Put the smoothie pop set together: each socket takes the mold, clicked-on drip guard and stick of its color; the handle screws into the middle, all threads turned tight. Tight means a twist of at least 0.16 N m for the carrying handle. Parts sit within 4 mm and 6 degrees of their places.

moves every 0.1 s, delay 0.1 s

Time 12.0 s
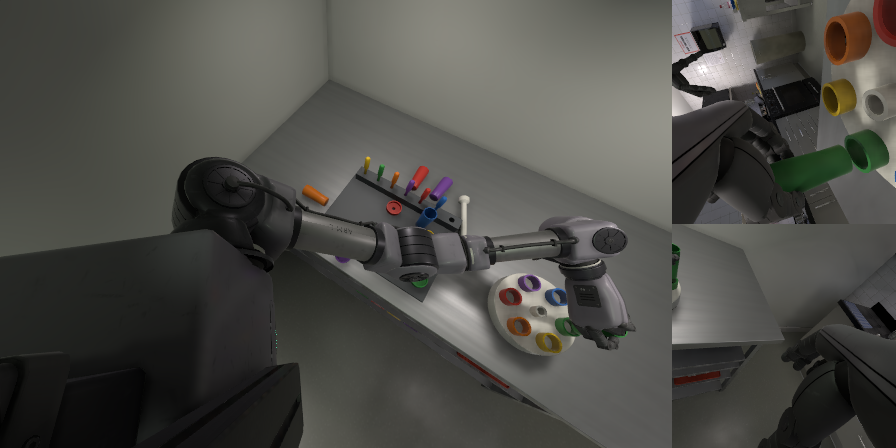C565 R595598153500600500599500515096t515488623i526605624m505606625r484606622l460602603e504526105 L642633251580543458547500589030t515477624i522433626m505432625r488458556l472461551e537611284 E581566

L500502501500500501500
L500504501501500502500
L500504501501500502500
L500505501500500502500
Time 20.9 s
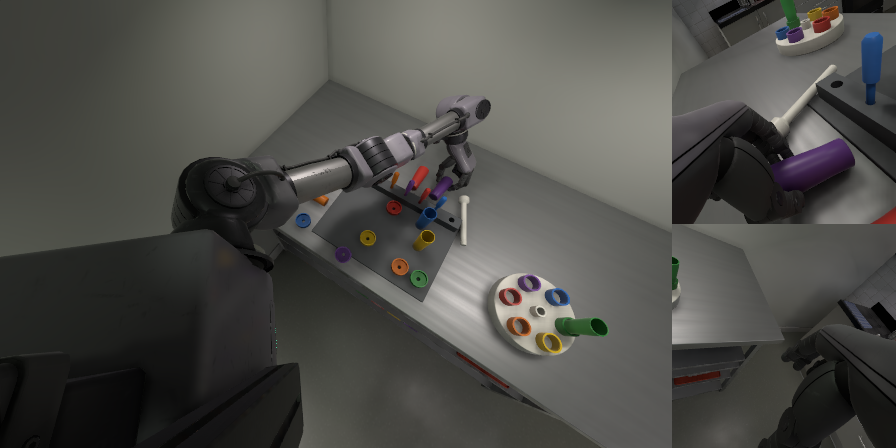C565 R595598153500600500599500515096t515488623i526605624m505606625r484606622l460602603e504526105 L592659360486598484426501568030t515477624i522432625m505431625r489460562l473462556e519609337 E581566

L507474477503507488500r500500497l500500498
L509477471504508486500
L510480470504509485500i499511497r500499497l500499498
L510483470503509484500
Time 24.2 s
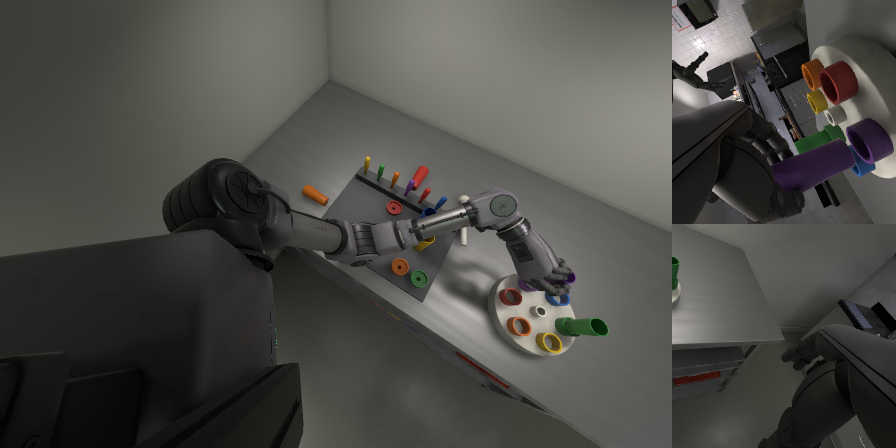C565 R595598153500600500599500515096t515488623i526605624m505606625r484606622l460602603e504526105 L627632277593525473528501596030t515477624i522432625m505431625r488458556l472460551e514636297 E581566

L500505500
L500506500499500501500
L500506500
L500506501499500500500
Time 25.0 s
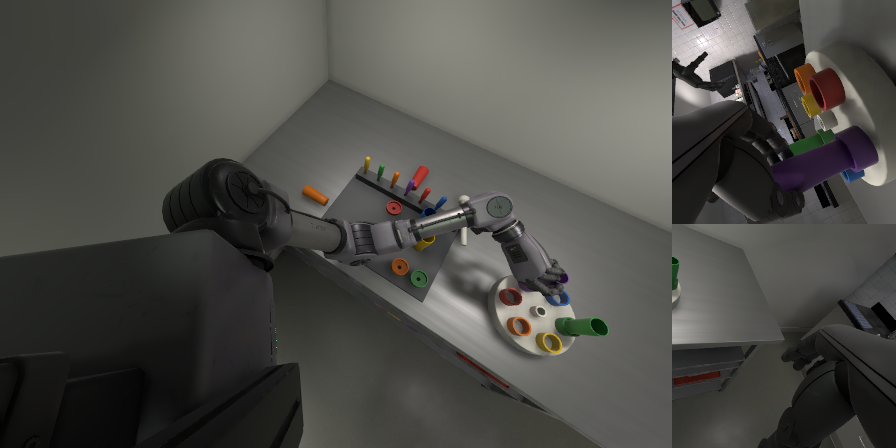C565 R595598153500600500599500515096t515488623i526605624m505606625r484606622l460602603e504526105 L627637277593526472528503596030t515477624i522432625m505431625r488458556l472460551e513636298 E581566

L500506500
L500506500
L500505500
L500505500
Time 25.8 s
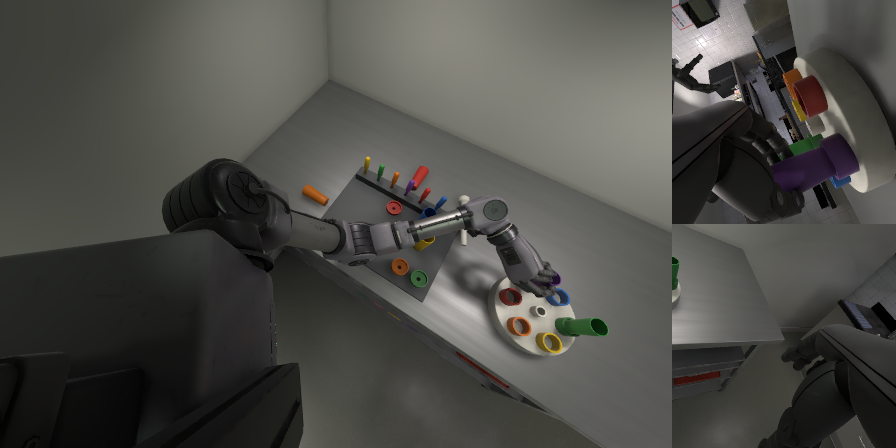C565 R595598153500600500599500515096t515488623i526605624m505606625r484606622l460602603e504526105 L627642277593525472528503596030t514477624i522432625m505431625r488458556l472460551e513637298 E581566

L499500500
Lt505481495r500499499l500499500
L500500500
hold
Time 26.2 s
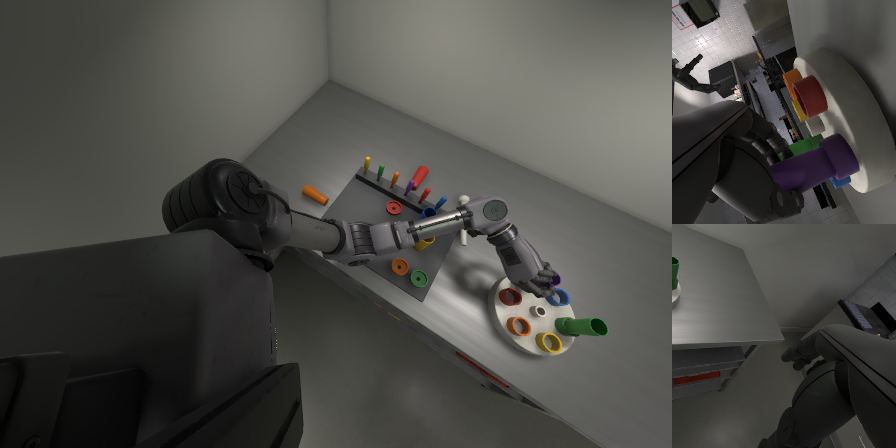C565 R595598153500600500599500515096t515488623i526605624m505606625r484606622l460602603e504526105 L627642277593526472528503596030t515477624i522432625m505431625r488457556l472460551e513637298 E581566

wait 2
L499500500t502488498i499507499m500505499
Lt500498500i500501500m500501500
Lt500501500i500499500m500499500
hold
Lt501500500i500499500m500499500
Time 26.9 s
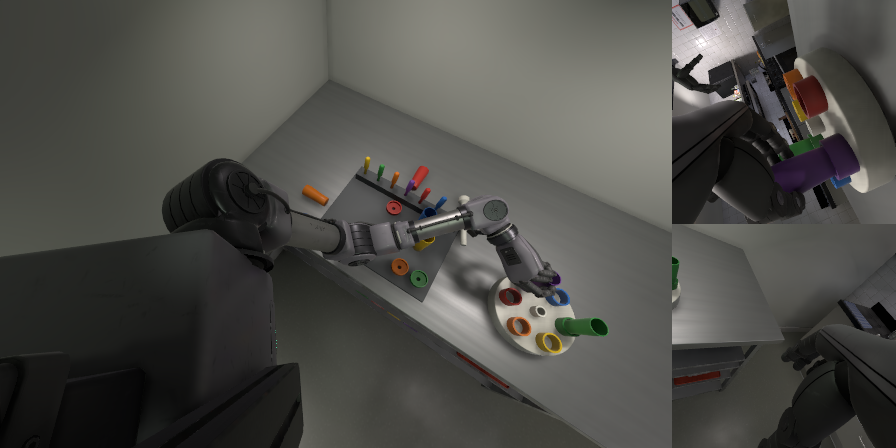C565 R595598153500600500599500515096t515488623i526605624m505606625r484606622l460602603e504526105 L627641277593526472528503596034t515479625i522431626m505430625r488457555l472460551e512637298 E581566

Lt500501500i500499500m500499500
Lt500504500i500496500m500496500
Lt500507500i501491500m500493500r500502504l500502503
Lt500505500r500501505l501502505
Lm500496500r500501506l501502506
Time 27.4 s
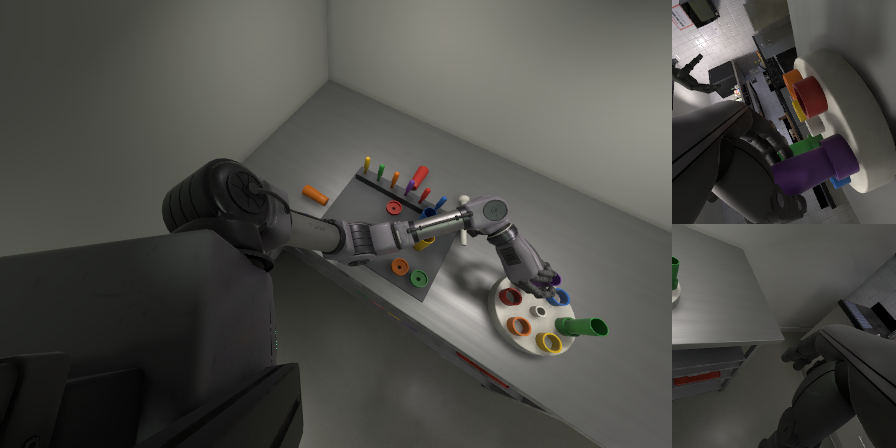C565 R595598153500600500599500515096t515488623i526605624m505606625r484606622l460602603e504526105 L627642277593526472528503596041t515483625i523426626m505426625r488457556l472460552e512637298 E581566

Lr500501506l500501505
L499498500
L494491502t500502500i500497500m500497500r500501504l500500502
L488485505500499501500
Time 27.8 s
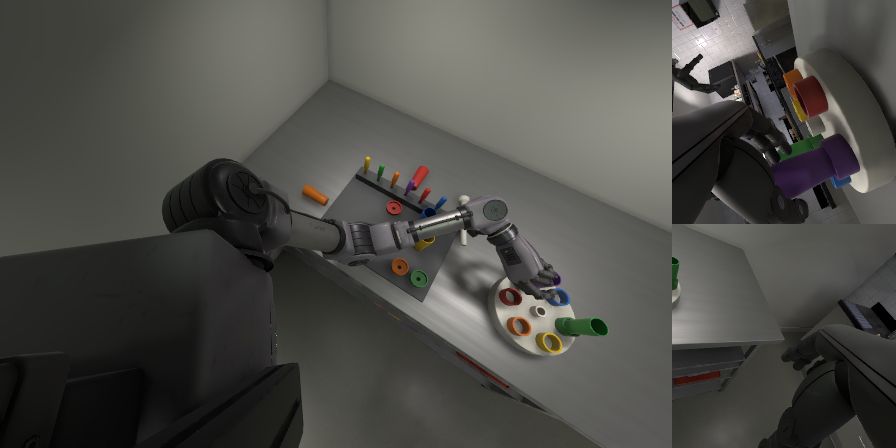C565 R595598153500600500599500515096t515488623i526605624m505606625r484606622l460602603e504526105 L627641277593526472528503596049t515485625i523421626m505422625r489459564l473462558e512637298 E581566

L481483514499497505500
L477485524497495509500m500499500
L478493532495494513500
L482500534494493515500
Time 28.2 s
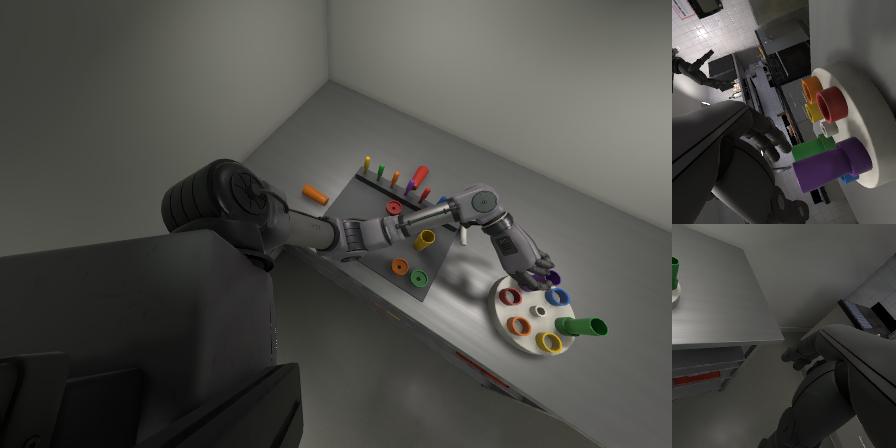C566 R595598153500600500599500515096t515488623i526605624m505606625r484606622l460602603e504526105 L619635284592532476523507597053t515487625i524419626m505419625r489460566l473462559e507640302 E581566

L485503534494492515500
L485503532494491516500
L485503531495491516500
L486503530495492516500
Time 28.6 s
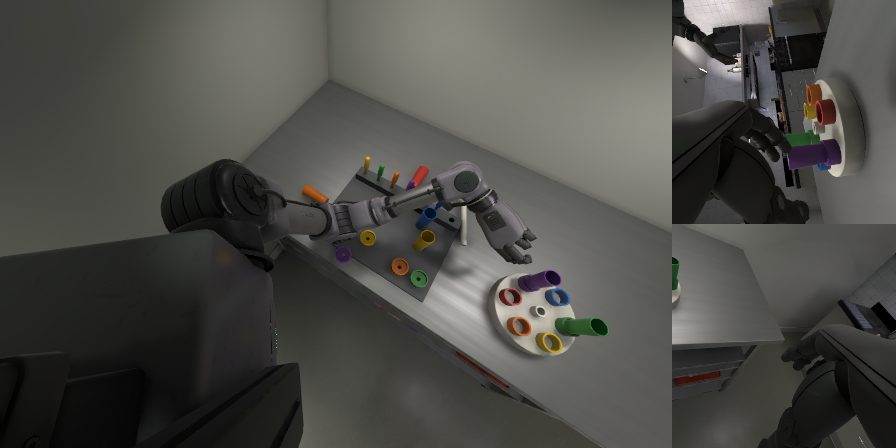C565 R595598153500600500599500515096t515488623i526605624m505606625r484606622l460602603e504526105 L611636300583553483506521598053t515487625i524419626m505419625r489460566l473462559e500639317 E581566

L487504529494492517500
L489503528494492516500
L489503528495491516500
L488503528495491517500
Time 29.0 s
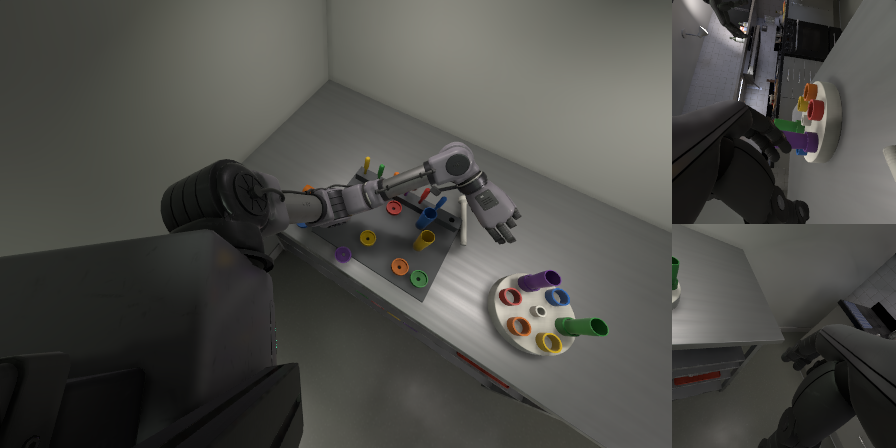C565 R595598153500600500599500515096t515488623i526605624m505606625r484606622l460602603e504526105 L605638313569571488488528595053t515487625i524419626m505419625r489460566l473462559e497636327 E581566

L488503527494492517500
L489503527494492516500
L489503527495491516500
L489503526495492516500
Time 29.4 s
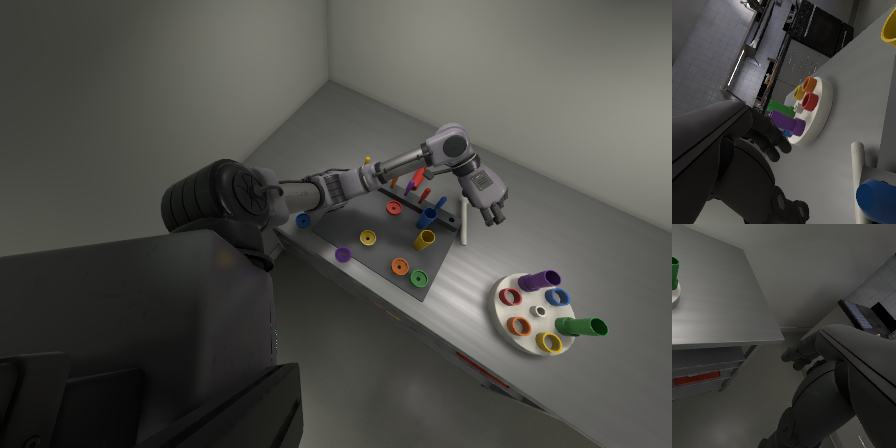C565 R595598153500600500599500515096t515488623i526605624m505606625r484606622l460602603e504526105 L599640325551585489469531590053t515487625i524419626m505419625r489460566l473462559e495631335 E581566

L489504527495492516500
L489503528495491516500
L489504527495491516500
L489504528494492516500
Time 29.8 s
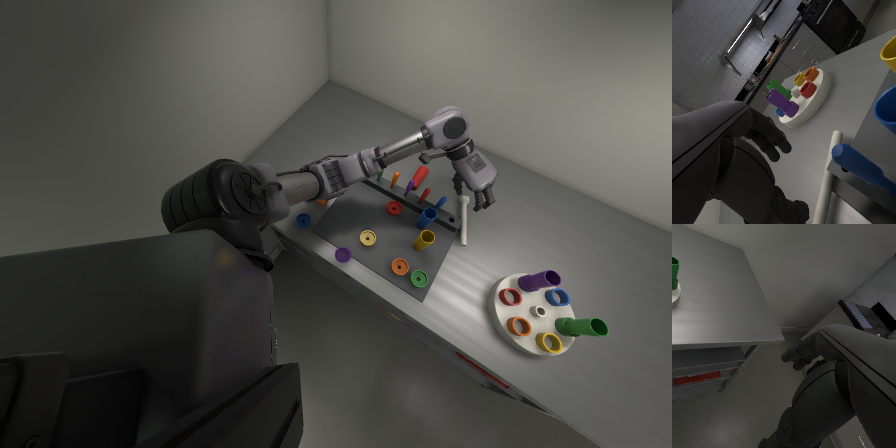C565 R595598153500600500599500515096t515488623i526605624m505606625r484606622l460602603e504526105 L594642335533593487453528583053t515487625i524419626m505419625r489460566l473462559e495627340 E581566

L489504529494492517500
L488505529495492517500
L488505530495492516500
L487505532495491516500
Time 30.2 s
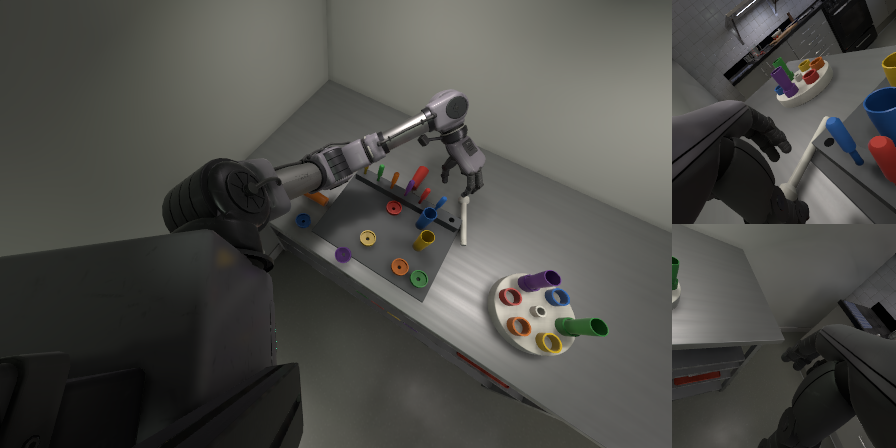C565 R595598153500600500599500515096t515488623i526605624m505606625r484606622l460602603e504526105 L587644349509598481435520573053t515487625i524419626m505419625r489460566l473462559e499619346 E581566

L487505534495491516500
L486506535495492516500
L485506536495492516500
L485507535496493515500
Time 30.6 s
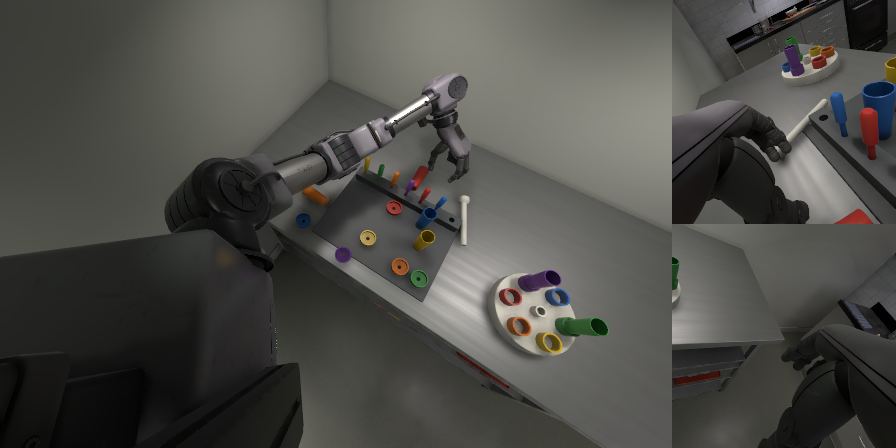C565 R595598153500600500599500515096t515488623i526605624m505606625r484606622l460602603e504526105 L581647362491596473424510564053t515487625i524419626m505419625r489460566l473462559e503613348 E581566

L488509527497495511500
L494509515499497506500
L497507506
L499503502501500501500
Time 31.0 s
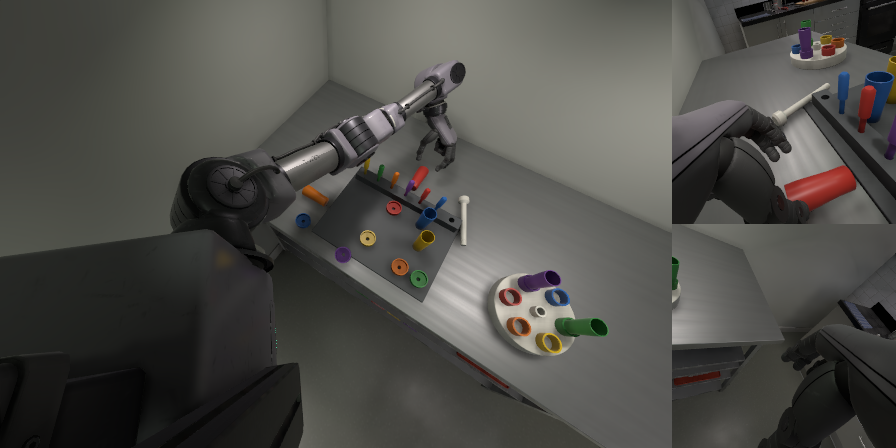C565 R595598153500600500599500515096t515488623i526605624m505606625r484606622l460602603e504526105 L575650373477591466418500557053t515487625i524419626m505419625r489460566l473462559e512603348 E581566

hold
L501500500500500500500
hold
hold
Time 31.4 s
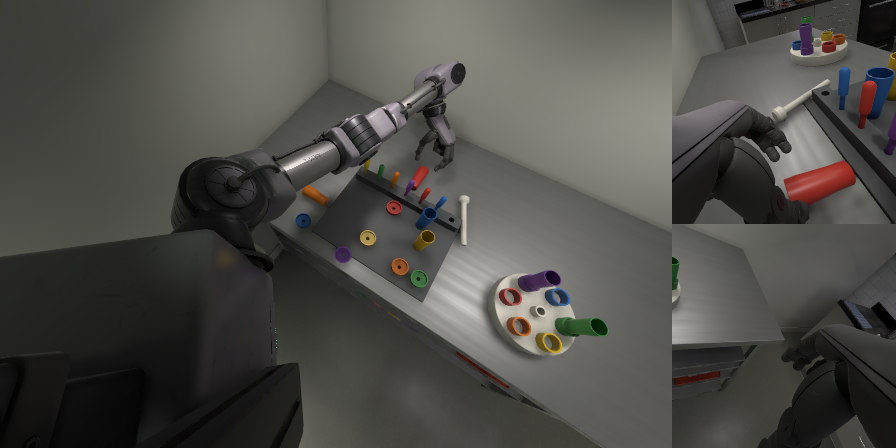C565 R595598153500600500599500515096t515488623i526605624m505606625r484606622l460602603e504526105 L575651373477591467418500557053t515487625i524419626m505419625r489460566l473462559e512602348 E581566

L499506499
L498513497
L497519496
L498522496t500498500i500502500m500502500
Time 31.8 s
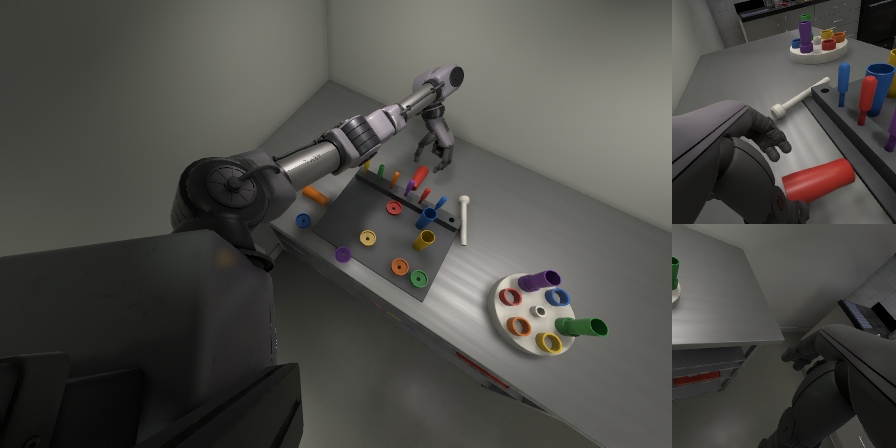C565 R595598153500600500599500515096t515488623i526605624m505606625r484606622l460602603e504526105 L575654373477591467418500557053t515487625i524419626m505419625r489460566l473462559e512604348 E581566

L498519497t500495500i500505500m500505500
L498513498m500505500
L499507499t500495500i499506500m500505500
Lt500496500i499506500m500505500
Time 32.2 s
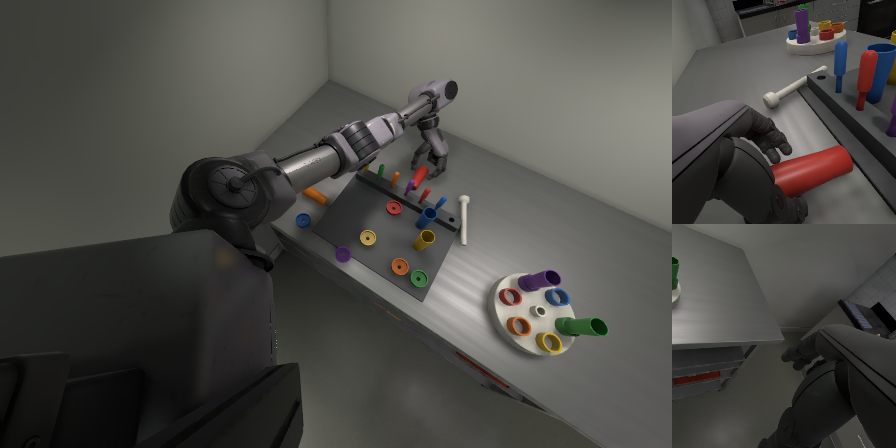C565 R595598153500600500599500515096t515488623i526605624m505606625r484606622l460602603e504526105 L574661371477591467418500557044t515483625i523423626m505424625r489460566l473462559e512606347 E581566

Lt500496500i499506500m500505500
Lt500496500i499507500m500505500
Lt500495500i499507500m500505500
Lt500495500i499507500m500505500
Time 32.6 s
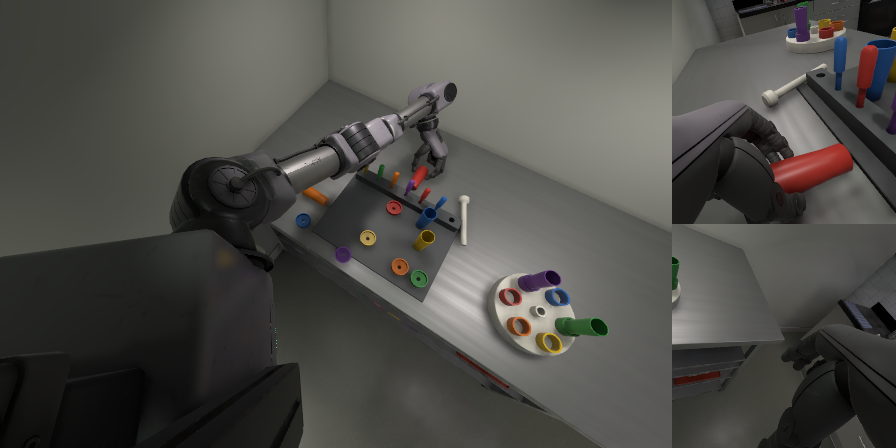C565 R595598153500600500599500515096t515488623i526605624m505606625r484606622l460602603e504526105 L574662371477591467418500557034t515479625i522431626m505430625r489460566l473462559e512606347 E581566

Lt501498499i500503499m500501499
Lt501491498i500506498m500503498r500500499l500500499
Lt502483496i499508497m500506497r500500497l500500497
Lt502479495i499511497m500508498
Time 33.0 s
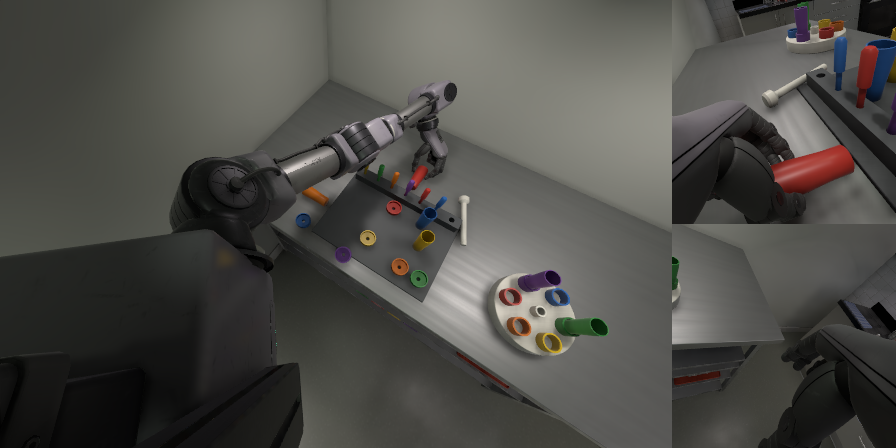C565 R595598153500600500599500515096t515488623i526605624m505606625r484606622l460602603e504526105 L574662371477591467418500557031t515479624i522433626m505432625r489460566l473462559e512606347 E581566

L500498500500500499500r500500497
L500490499501501498500r500500497l500500498
L502481497501502497500l500500498
L508473489502505492500r500500497l500500498
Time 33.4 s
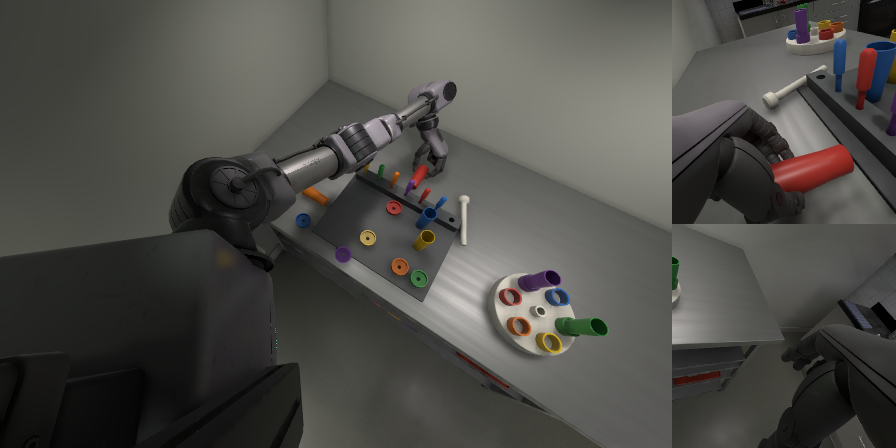C565 R595598153500600500599500515096t515488623i526605624m505606625r484606622l460602603e504526105 L574659371479592468418501557030t514478624i522433626m505432625r489460561l473462556e508608348 E581566

L515470478502509488500l500499498
L519475471503510487500r500499497l500499498
L522481469503510486500
L521487470503511485500r500499498l500499498
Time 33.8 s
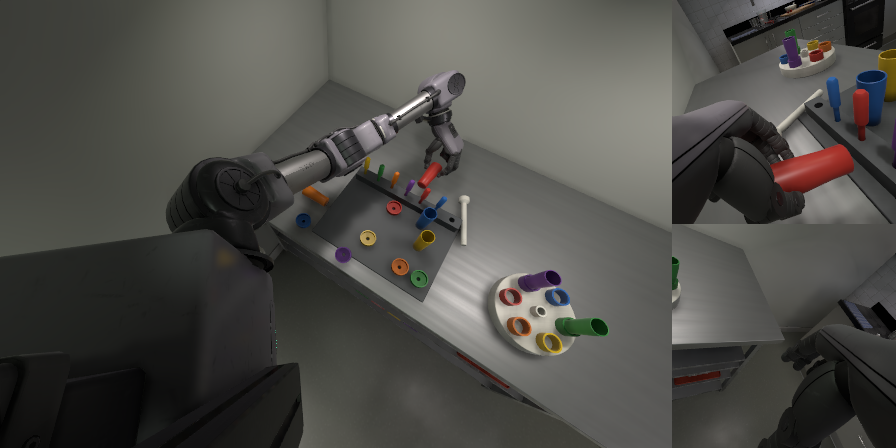C565 R595598153500600500599500515096t515488623i526605624m505606625r484606622l460602603e504526105 L582647362491596474427511568030t514478624i522433626m505432625r488459558l473461553e505613347 E581566

L521491470503511485500
L521492471503510485500r500499498
L521494471503510485500
L519495472503511485500
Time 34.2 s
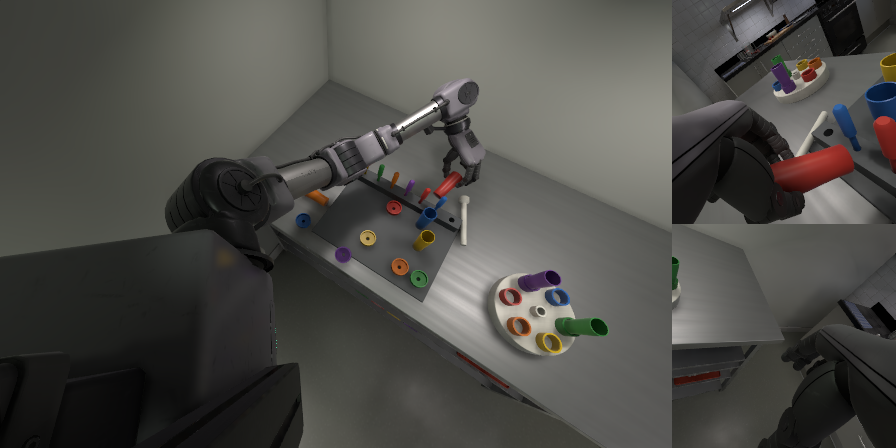C565 R595598153500600500599500515096t515488623i526605624m505606625r484606622l460602603e504526105 L590644350507597479441521578030t514478624i522433626m505432625r488458557l472460552e506617343 E581566

L517495472503511485500
L516495471503510485500
L515495471503510485500
L513495471503511486500
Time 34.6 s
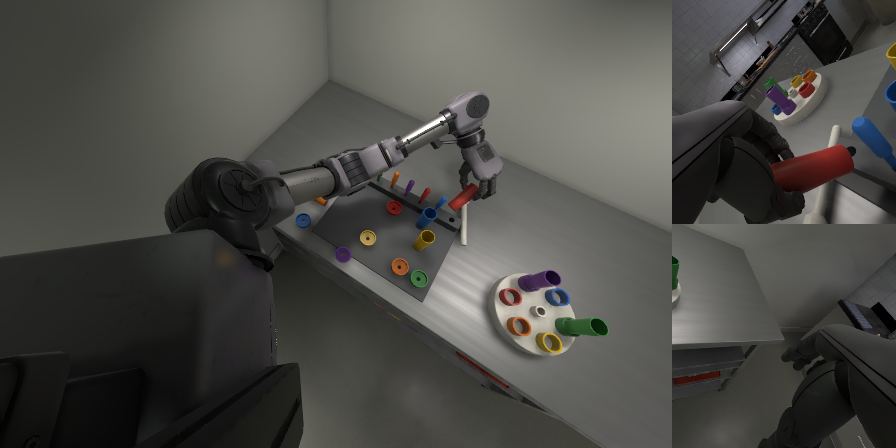C565 R595598153500600500599500515096t515488623i526605624m505606625r484606622l460602603e504526105 L600641336528594481462529588030t514478624i522433626m505432625r488458556l472460551e509621336 E581566

L512495471504511485500
L511496471503510485500
L510496470503510486500
L509496468503511485500
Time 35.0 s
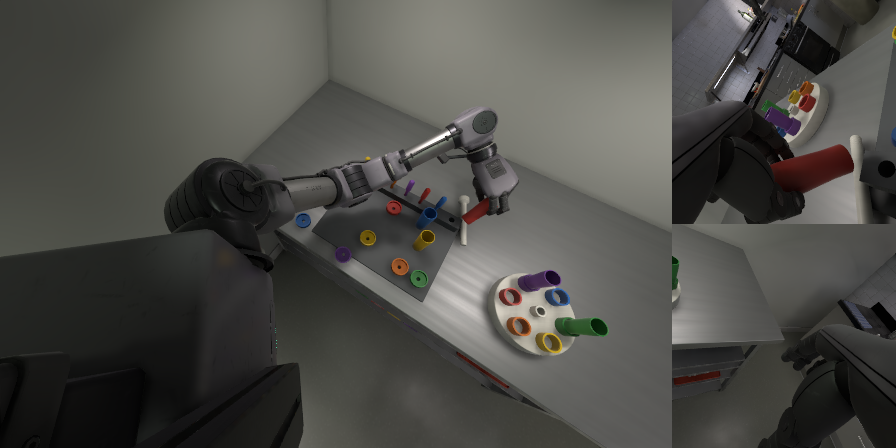C565 R595598153500600500599500515096t515488623i526605624m505606625r484606622l460602603e504526105 L605639325543588481481530593030t514478624i522433626m505432625r488458556l472460551e510624331 E581566

L508496469503511485500
L506496469503510485500
L505496468503510486500
L503496467503510486500
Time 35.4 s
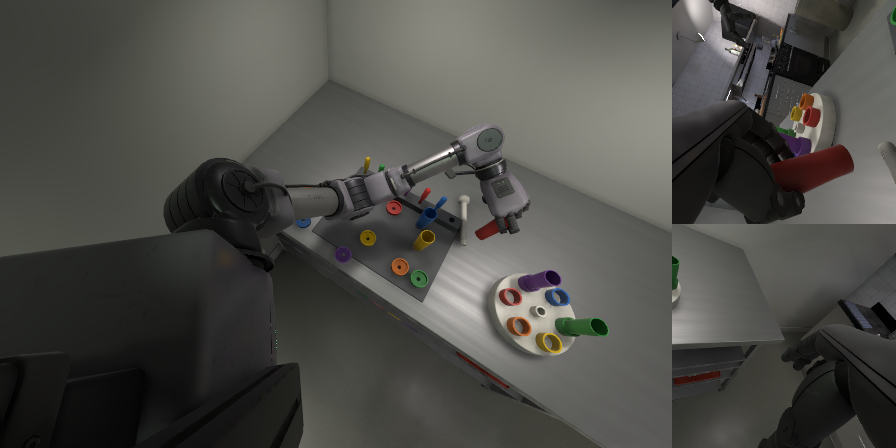C565 R595598153500600500599500515096t515488623i526605624m505606625r484606622l460602603e504526105 L609637309561576476505526596030t514478624i522433626m505432625r488458556l472460551e511629322 E581566

L503495466504511485500
L502496464504511485500
L501496463503511486500
L501495461503511485500
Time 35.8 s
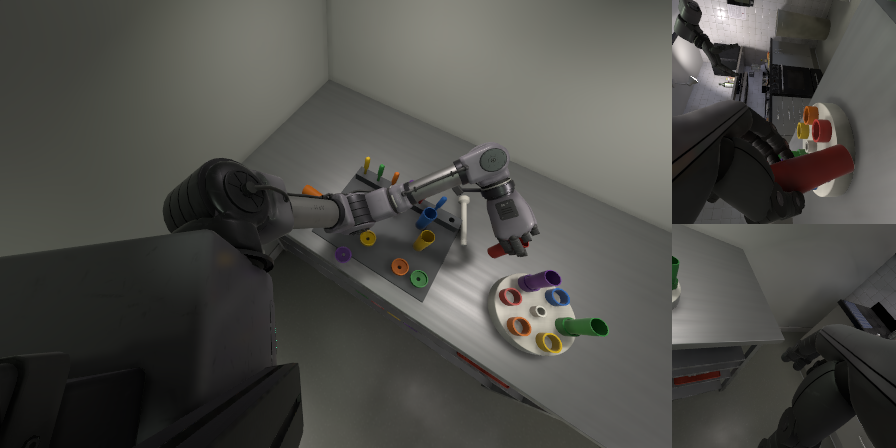C565 R595598153500600500599500515096t515488623i526605624m505606625r484606622l460602603e504526105 L611634296570565470523519596030t514478624i522433626m505432625r488458556l472460551e512632315 E581566

L502495460503510485500
L502495458503510486500
L501496460503509488500
L501500469503507491500
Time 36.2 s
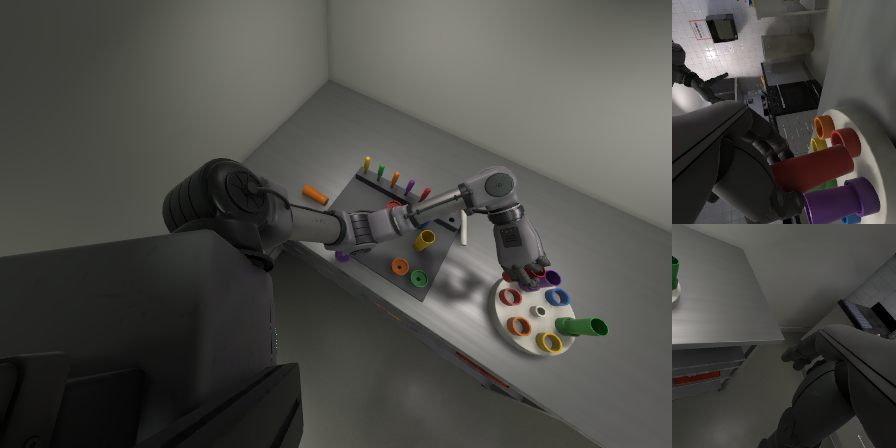C565 R595598153500600500599500515096t515488623i526605624m505606625r484606622l460602603e504526105 L612631276578548460543505590030t514478624i522433626m505432625r488458556l472460551e514636299 E581566

L501505482502504495500
L500504493
L500501498
hold
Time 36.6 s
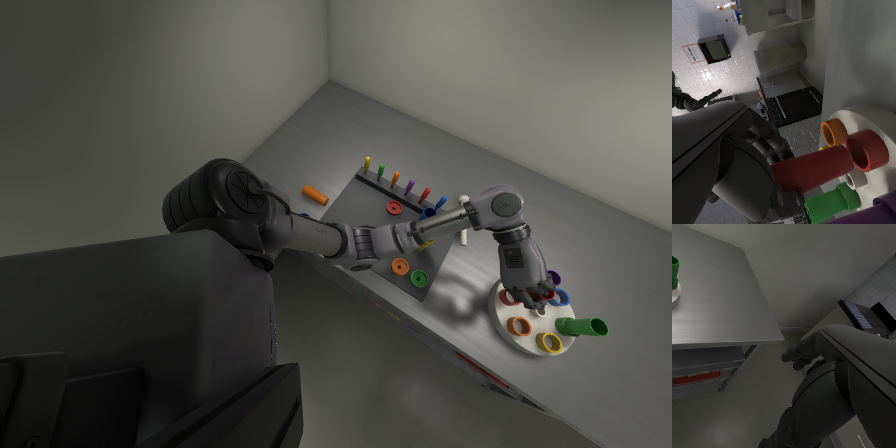C565 R595598153500600500599500515096t515488623i526605624m505606625r484606622l460602603e504526105 L612632269579544457547500588030t514478624i522433626m505432625r488458556l472460551e514636294 E581566

hold
L500501500501500500500
L500503500502500501500
L501504500504500503500
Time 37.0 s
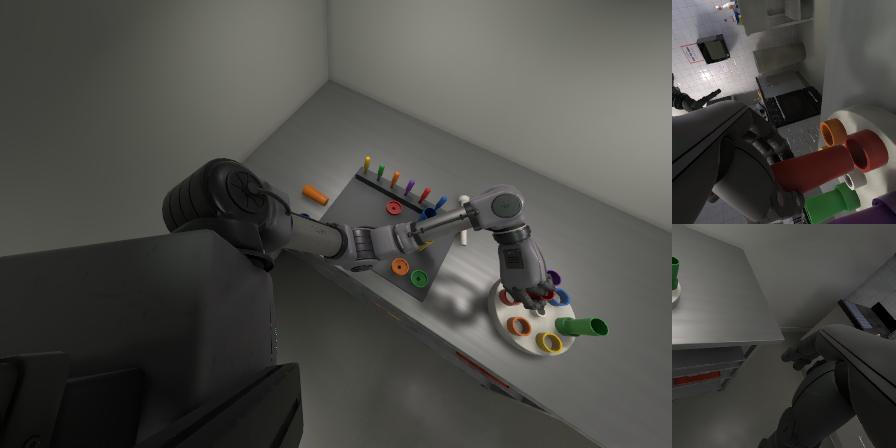C565 R595598153500600500599500515096t515488623i526605624m505606625r484606622l460602603e504526105 L612633269579545458547499588030t514478624i522433626m505432625r488458556l472460551e514636294 E581566

L501505501504500503500
L500505500
L499506500
L500506500
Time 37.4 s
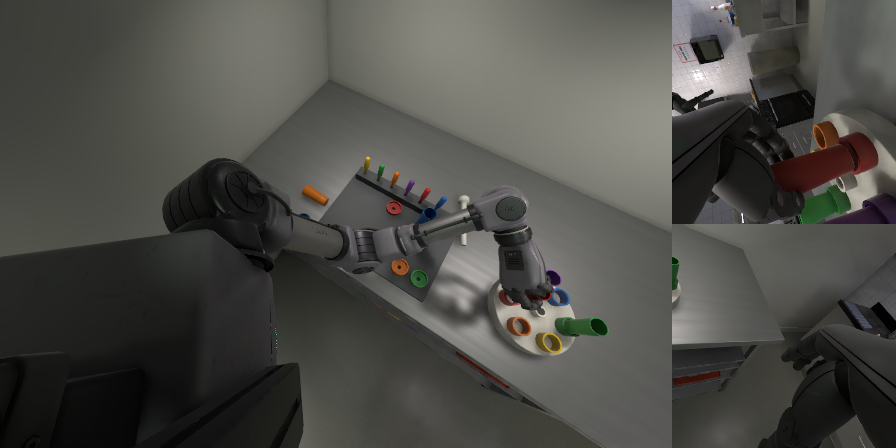C565 R595598153500600500599500515096t515488623i526605624m505606625r484606622l460602603e504526105 L612635269578548460547497588030t514478624i522433626m505432625r488458556l472460551e515636293 E581566

L500506500
L500506500
L500500500
hold
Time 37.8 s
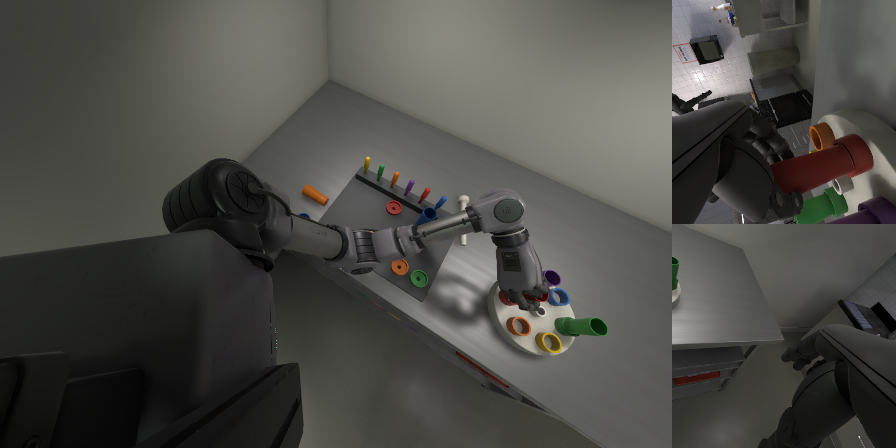C565 R595598153500600500599500515096t515488623i526605624m505606625r484606622l460602603e504526105 L612636269578548459547497588030t513477624i522433626m505432625r488458556l472460551e514636292 E581566

hold
hold
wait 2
L500499500
L500495500
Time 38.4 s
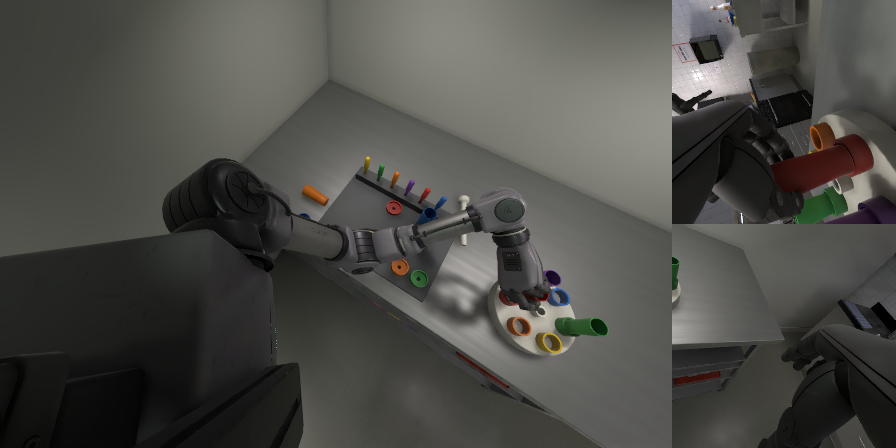C565 R595598153500600500599500515096t515488623i526605624m505606625r484606622l460602603e504526105 L612636269578548460547497588030t514477624i522433626m505432625r488458556l472460551e515636293 E581566

L500490500
L500492500
hold
hold
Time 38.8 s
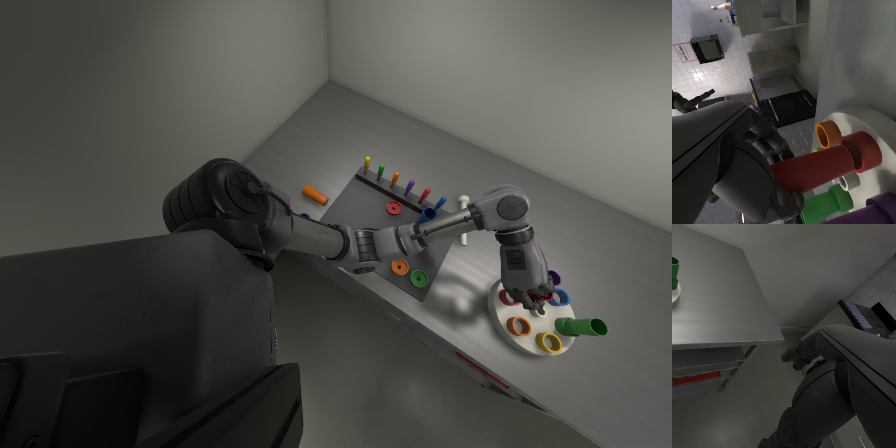C565 R595598153500600500599500515096t515488623i526605624m505606625r484606622l460602603e504526105 L612634269578548460547497588030t514477624i522433626m505432625r488458556l472460551e515635293 E581566

L500501500
L499503501498500500500
L499506501497500500500
L499507501
L500505500t504481495m500508496r500499500l500499499
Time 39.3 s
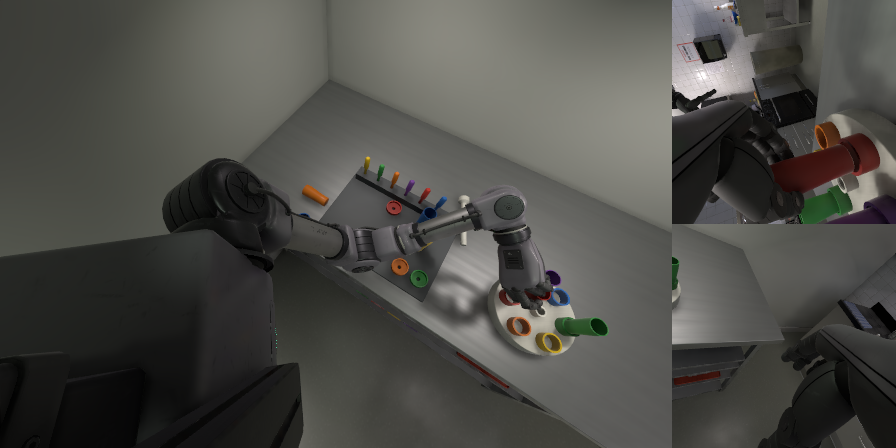C565 R595598153500600500599500515096t515488623i526605624m505606625r484606622l460602603e504526105 L612635269578547458547500588030t514477624i522433626m505432625r488458556l472460551e514636294 E581566

L500505500
L500506500
L500500500
hold
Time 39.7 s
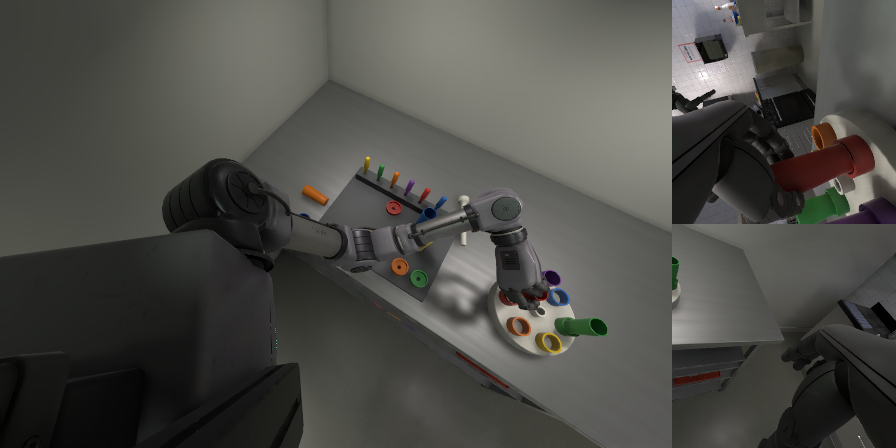C565 R595598153500600500599500515096t515488623i526605624m505606625r484606622l460602603e504526105 L612636269578546458547500588030t514477624i522433626m505432624r488457555l472459551e514636294 E581566

L499500501500500500500
hold
hold
hold
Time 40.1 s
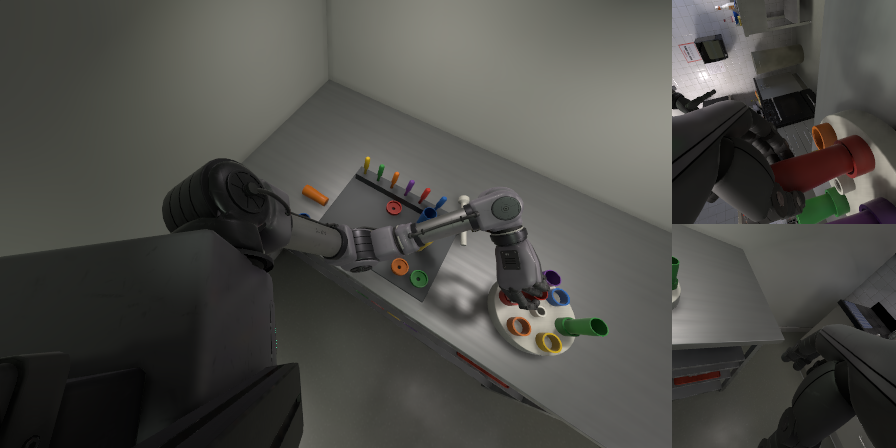C565 R595598153500600500599500515096t515488623i526605624m505606625r484606622l460602603e504526105 L612636269578547458547500588030t515478624i522433626m505432624r488457555l472459551e514636294 E581566

L500500500
L500496500
L500492500
hold
Lt501481495m500507498
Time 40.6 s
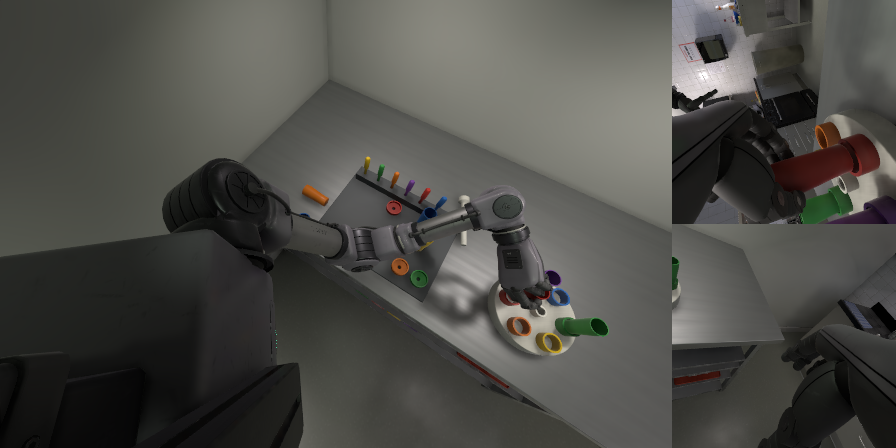C565 R595598153500600500599500515096t515488623i526605624m505606625r484606622l460602603e504526105 L612634269578547458547500588030t516478624i522432626m505432624r488457555l472459551e514636294 E581566

hold
hold
L500500499501500500500
L501501499502500500500
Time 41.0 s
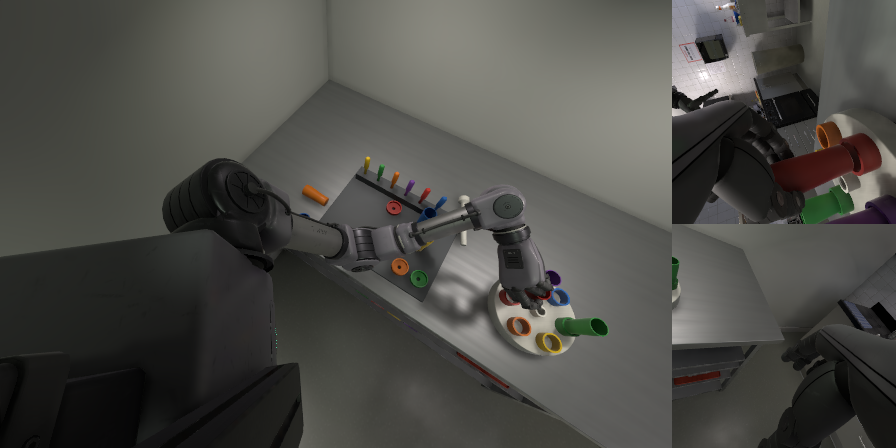C565 R595598153500600500599500515096t515488623i526605624m505606625r484606622l460602603e504526105 L612634269578547459547499588030t515477624i522433626m505432624r488457555l472459551e514636294 E581566

L501502499503500500500
L500504500
L500506500
L500506500
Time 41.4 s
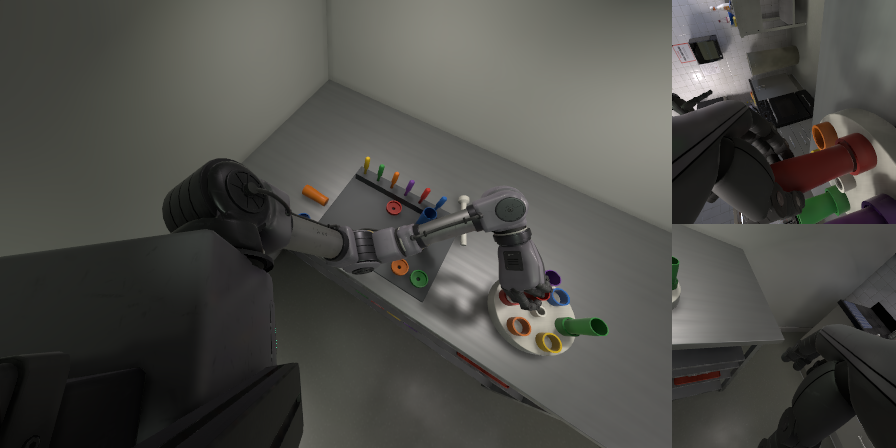C565 R595598153500600500599500515096t515488623i526605624m505606625r484606622l460602603e504526105 L612636269578548460547497588030t515477624i522433626m505432624r488457555l472459551e515636293 E581566

L500506500
L499507500
L499499500
hold
